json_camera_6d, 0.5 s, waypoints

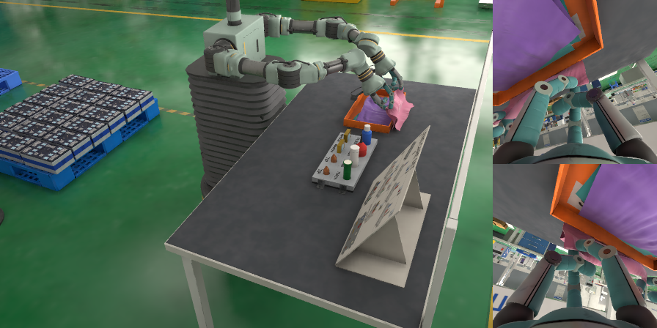R 581 -234 1795, 61 77 20, 47 -55 69, 12, tips 0 24 112, 9 5 147, -8 2 146. L 670 -338 1928, 61 77 19, 47 -55 69, 12, tips 0 -26 108, 6 -1 144, -10 -5 148. Base. Camera 990, -9 -81 -58
{"right": {"position": [0.581, -0.234, 1.795], "rotation": [-0.640, 0.331, 0.694, 0.468, -0.548, 0.693], "gripper": 0.012, "thumb": [0.000, 0.024, 0.112], "index": [0.009, 0.005, 0.147], "middle": [-0.008, 0.002, 0.146]}, "left": {"position": [0.670, -0.338, 1.928], "rotation": [-0.640, 0.330, 0.694, 0.471, -0.546, 0.693], "gripper": 0.012, "thumb": [0.000, -0.026, 0.108], "index": [0.006, -0.001, 0.144], "middle": [-0.010, -0.005, 0.148]}, "base": [0.000, 0.000, 0.000]}

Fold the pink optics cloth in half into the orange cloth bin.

{"right": {"position": [0.550, -0.230, 1.819], "rotation": [-0.677, 0.280, 0.681, 0.468, -0.550, 0.691], "gripper": 0.008, "thumb": [0.000, 0.024, 0.112], "index": [0.006, 0.004, 0.145], "middle": [-0.006, 0.003, 0.145]}, "left": {"position": [0.640, -0.334, 1.951], "rotation": [-0.677, 0.279, 0.681, 0.471, -0.548, 0.692], "gripper": 0.000, "thumb": [0.000, -0.026, 0.108], "index": [0.004, -0.002, 0.144], "middle": [-0.006, -0.003, 0.146]}, "base": [0.000, 0.000, 0.000]}
